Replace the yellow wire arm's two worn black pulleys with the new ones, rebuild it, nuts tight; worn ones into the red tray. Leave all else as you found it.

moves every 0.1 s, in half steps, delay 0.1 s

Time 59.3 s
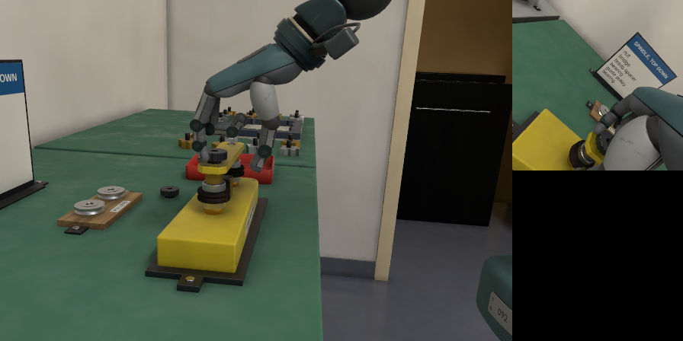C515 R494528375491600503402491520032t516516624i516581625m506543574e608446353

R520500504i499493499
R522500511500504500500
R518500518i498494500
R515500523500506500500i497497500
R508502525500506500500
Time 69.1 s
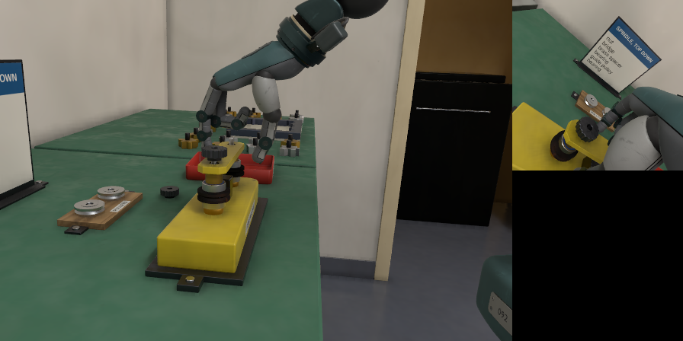C515 R495527383491600503405491529033t515516624i515585625m506543574e607446353

Ri500493500
Ri501493500
R500500497i501493500
R494500495498498499500i501493500
R488500490500496497500i501492500
R487500484500494500500
R490500478500494500500i502493499
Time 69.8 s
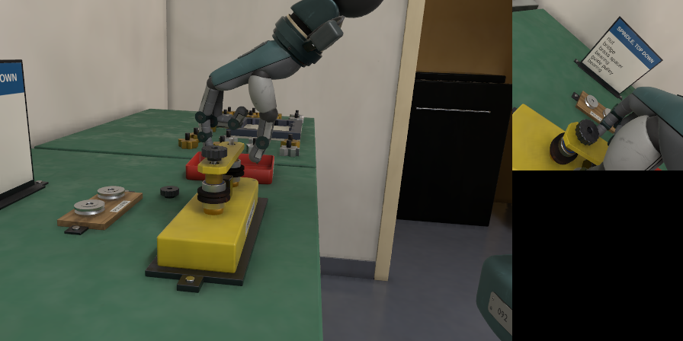C515 R493527382492600502404492528030t515516624i514579626m506543574e606446353

R495500475500494500500
R501500474500494500500i503491499
R507500474500494500500
R511500478i502489499
R516500482500496500500i501489499
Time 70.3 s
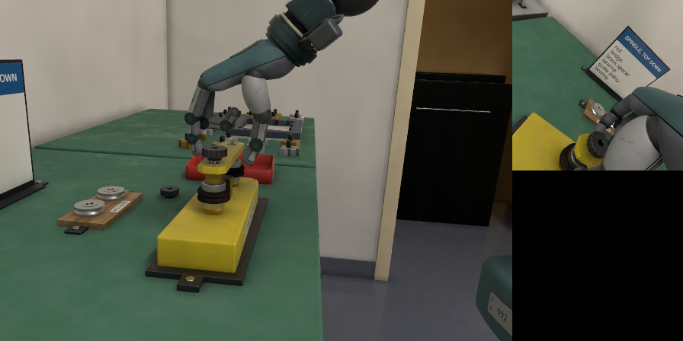C515 R492526377491600502403491523031t515516624i516580626m506543574e606446354

R519500487i500489499
R521500494
R521500500498502499500i499494499
R520500507i499499499
R518500510500504500500i499502500
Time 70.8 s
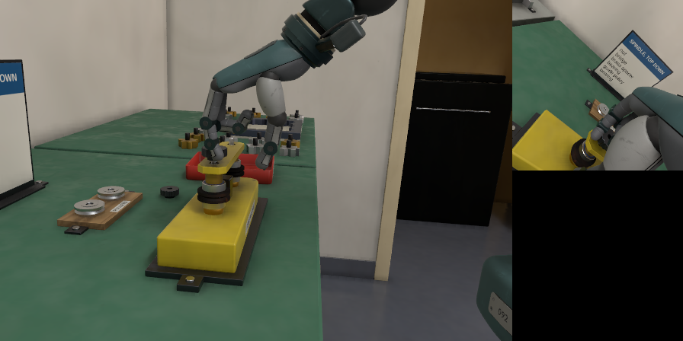C515 R496526375491600502403491522025t515516624i517569625m506543574e610447353

R514500515500504500500i499504501
R511500518500506500500i499505501
R506500521500506500500i498506501
R500500524500506500500i498508501
R495500525500506500500i498509501
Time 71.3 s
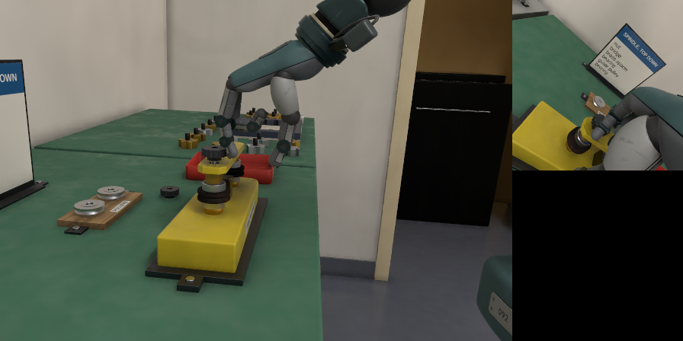C515 R500526378491600502404491526026t516516624i516570625m506543574e613447351

R489502522i498511501
R484502518500504500500i498512501
R480502514i499514500
R475502508i499515500
R476502500501498498500i500513500
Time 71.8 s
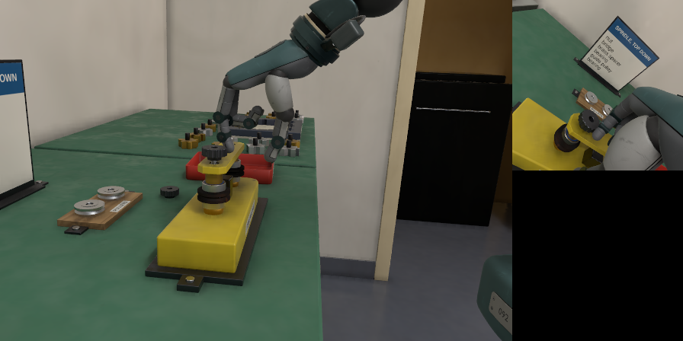C515 R498526383491600502405491530027t516516624i514573625m506543574e610447352

R478500495501496498500
R482500490500496500500i502499500
R485498487500496500500i501493500
R489498482500496500500i501492500
R494500479500494500500i500494500
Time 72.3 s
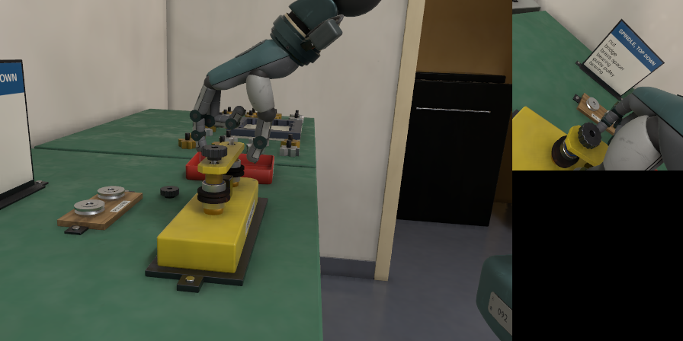C515 R493526381492600502404491527032t515516624i515583625m506543574e605446353

R498502477500494500500i501494500
R505500478500496500500i501493500
R510500479500496500500i501492500
R516500482i501491500
R519500487500498500500i501490500
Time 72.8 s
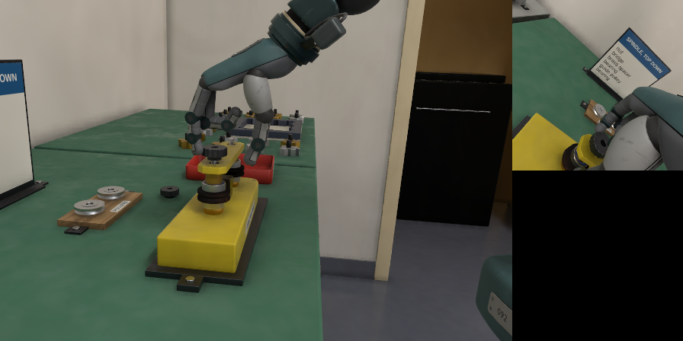C515 R492526376491600502403491523032t515516624i515582625m506543574e606446354

R521500494i501490500
R521502500i500490499
R522500505498504499500i499493499
R519500511
R517500517500506500500i498500500
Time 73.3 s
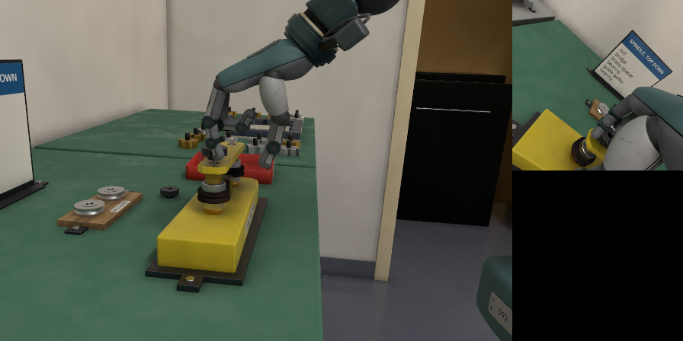C515 R497526374491600502403491522027t515516624i517572625m506543574e611447352

R511500520500506500500i499503500
R506500521500506500500i499505500
R502500523500506500500i499506500
R496500523500506500500i499508501
R489502522i499510501
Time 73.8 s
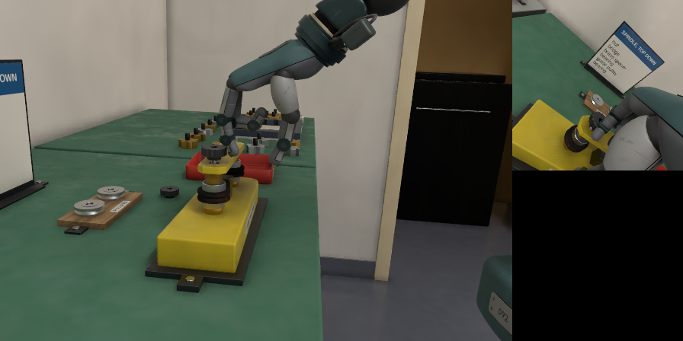C515 R500526379491600502404491527025t516516624i516570624m506543574e613447351

R483502517i499511501
R480502511500502500500i499512501
R479502506500500500500i500512501
R479502500i501508500
Ri501503500
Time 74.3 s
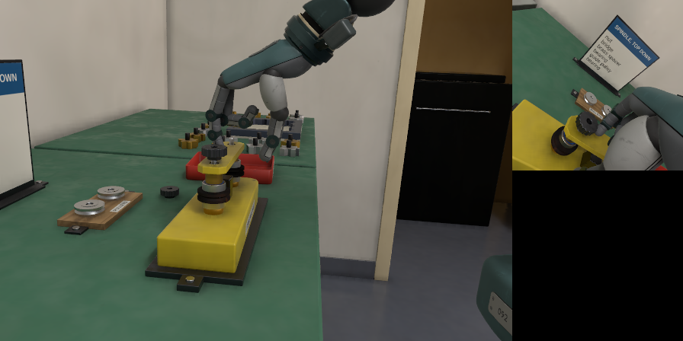C515 R496526383491600502405491530031t516516624i514581625m506543574e609447352

Ri501500500
Ri501496500
R498500499i501494500
Ri500493500
Ri500493500
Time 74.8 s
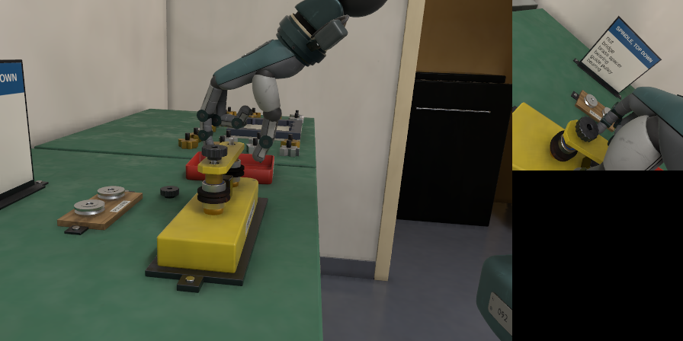C515 R495526383491600502405491529032t515516624i515582625m506543574e607446353

Ri501493500
R494500495500498500500
R488500490500496500500i501494500
R481498489498496496500
R479498490498496490500i502493500
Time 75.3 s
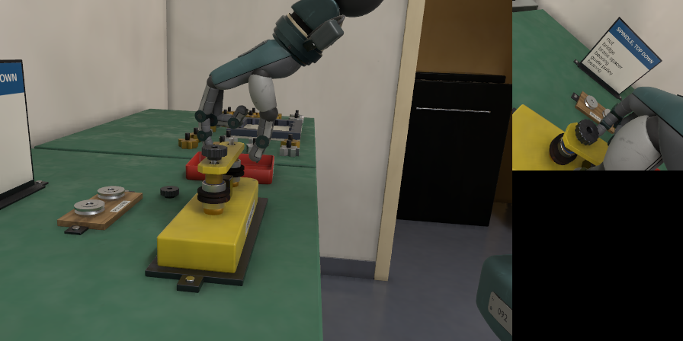C515 R493526382491600502404491528030t515516624i514579626m506543574e606446353

R478498492496496489500
R478498495496498489500i501495499
R487500497498498493500
Ri499503500
Ri499505500
